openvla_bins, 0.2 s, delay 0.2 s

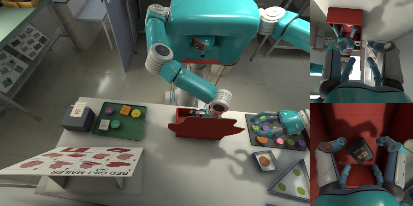R 259 103 747, 3 52 85, 76 -57 32, 86, tips 0 -50 123, 49 0 123, 0 49 123, -49 0 123. L 391 93 566, -72 30 63, 46 88 10, 46, tips 0 29 123, 29 0 123, 0 -30 123, -29 0 123. Base. Camera 732, -4 -52 -85

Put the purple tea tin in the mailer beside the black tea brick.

108 116 114 128 128 128 174 128 128 128 128 128 128 128 128 128 128 128 128 128 128 128 128 128 128 92 128 128 128 128 128 128 128 128 128 128 128 128 128 128 128
